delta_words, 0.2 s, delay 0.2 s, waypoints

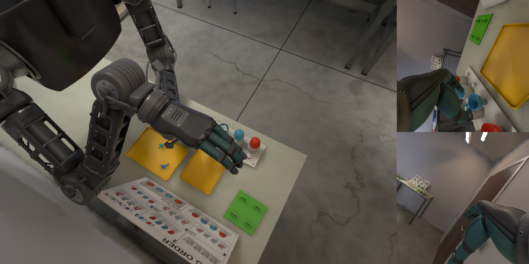R 1 474 198, 42 87 -26, 74 -50 -46, 96, tips 15 -12 123, 21 106 124, 4 106 125, -13 107 122. L 4 905 438, 32 79 53, -85 -1 53, 33, tips 16 -13 125, 15 -80 125, 6 -43 74, -10 -40 66. Base. Camera 995, -6 89 45, 100 7 0

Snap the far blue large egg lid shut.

R away 1 tipleft 1 L right 4 down 8 away 4 tipaway 0 open 1t500500500i500501500m500500500r500500500 B501500500
